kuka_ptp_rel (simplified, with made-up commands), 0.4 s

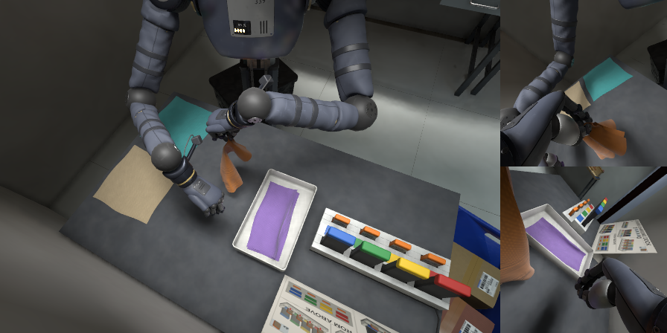R joints 33 26 -36 95 -127 71 146, 554 -103 135, 15 -6 -99, 39 92 0, 0, tips 15 45 123, 25 52 125, 6 53 125, -10 41 61, -21 40 55. L joints 54 15 -58 107 81 -87 -34, 377 -62 253, 0 0 -100, 39 92 0, 0, tips 16 -39 123, 24 -51 126, 5 -49 125, -10 -43 56, -22 -42 51. Torso joints 796. Base. Camera 820 72 891, -47 -9 -88, -7 100 -6

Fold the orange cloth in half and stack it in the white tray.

R: PTP_REL {A1 0.01, A2 -0.02, A3 -0.02, A4 0.03, A5 -0.04, A6 0.02, A7 0.05}
L: PTP_REL {A1 5.09, A2 -3.90, A3 1.80, A4 -2.94, A5 2.62, A6 -2.62, A7 2.75}
